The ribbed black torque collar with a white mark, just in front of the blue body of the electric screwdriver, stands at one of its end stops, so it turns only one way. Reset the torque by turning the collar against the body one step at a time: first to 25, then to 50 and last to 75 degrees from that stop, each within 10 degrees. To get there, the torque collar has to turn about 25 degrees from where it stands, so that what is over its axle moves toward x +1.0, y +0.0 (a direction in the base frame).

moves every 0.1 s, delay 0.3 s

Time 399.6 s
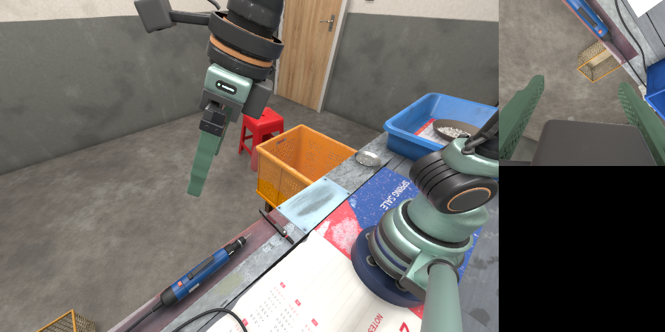C541 R481549307464593500489495401080

hold
R501505501498505502500
R502513503495513505496
R503520504492520507500
R504526505489525508500
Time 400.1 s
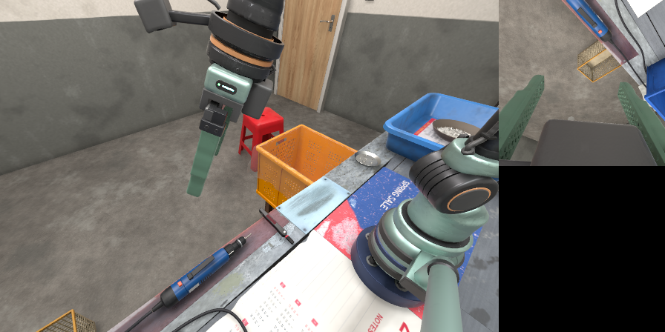C541 R481550307463593500486494401080

R505529505487528508500
R505530505486528508495
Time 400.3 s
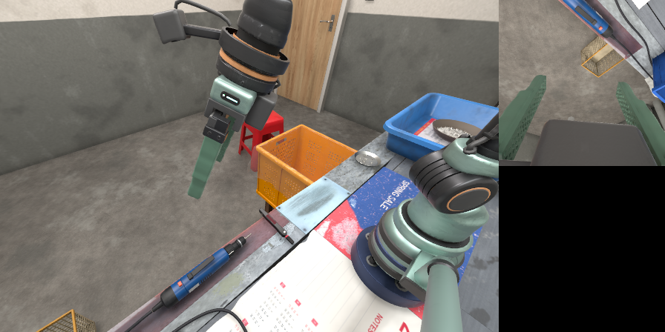C541 R481553308459591500477489403076

R505530506485528507500
R505530506484528505500
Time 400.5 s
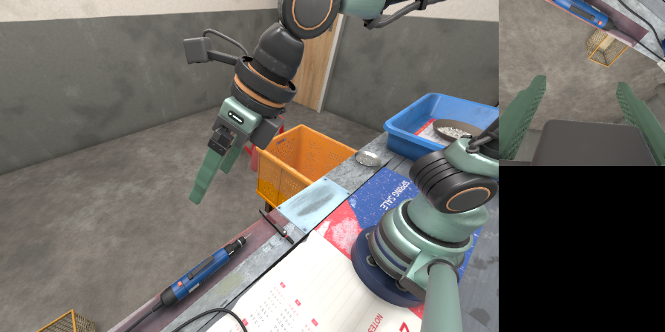C541 R482560309452588500455476414076

R505531505484528504500
R506532505483527504496
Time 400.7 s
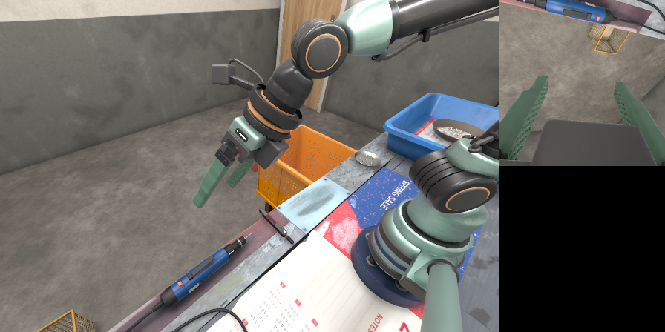C541 R483565310448586501443467425071

R506532505483527503500
R505531505483527502497
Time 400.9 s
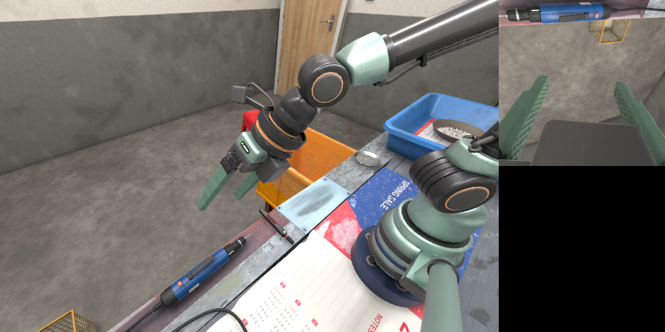C541 R484574311445584502428454448071

R505532504482527500500
R506532504482527497500
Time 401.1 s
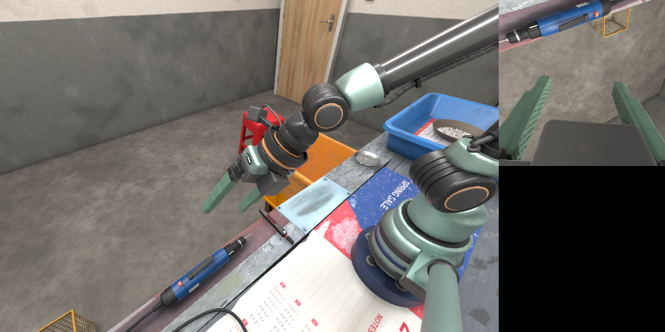C541 R485581312443582502421446470067

R506532504483527496500
R505532503483528496495
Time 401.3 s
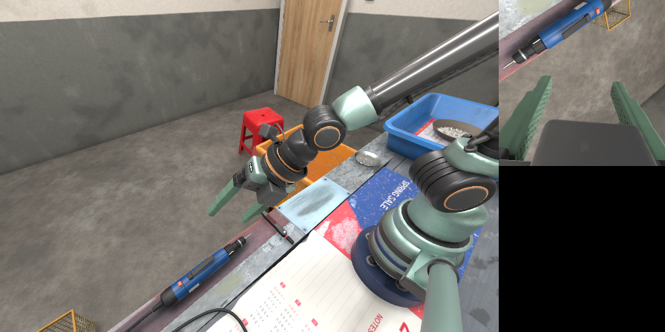C541 R486586313443582503418444488064

R505533503484528496500
R504532503484528497500
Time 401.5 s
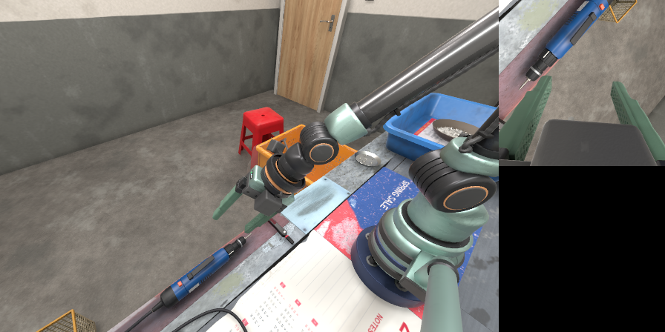C541 R487593313446584503417446512064

R504528502486525497500
R503522502489520497500
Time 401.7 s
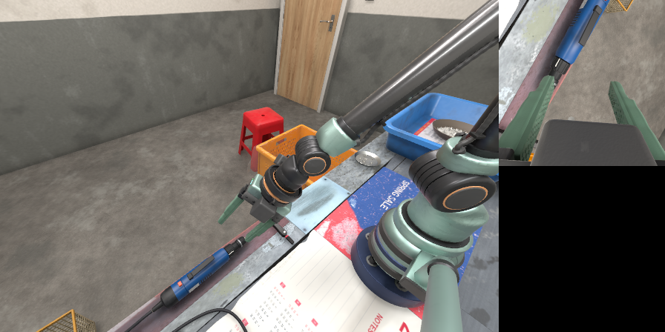C541 R489602314450586503422453542059

R502514502494513497500
hold
